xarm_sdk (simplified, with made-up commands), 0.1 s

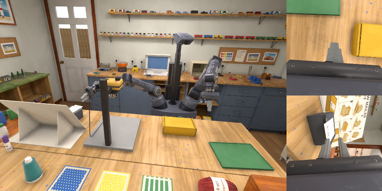R 386 -793 114, 95 -22 -21, 20 -5 98, 20. L 502 188 159, 49 0 -87, 1 -100 0, 0. Base. Camera 1434 -185 627, -92 -9 -39, -11 99 3
right.set_servo_cartesian([385.6, -793.4, 113.8, 102.1, 0.1, 77.0])
right.set_gripper_position(154)
left.set_servo_cartesian([501.7, 188.3, 159.0, -180.0, -29.5, 0.4])
left.set_gripper_position(0)
base.move(0.0, 0.0, 0.0)

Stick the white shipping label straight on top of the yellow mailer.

right.set_servo_cartesian([388.2, -794.5, 109.1, 102.1, 0.0, 77.0])
left.set_servo_cartesian([501.6, 188.4, 159.0, -180.0, -29.5, 0.4])
left.set_gripper_position(1)
base.move(0.1, 0.0, 0.0)
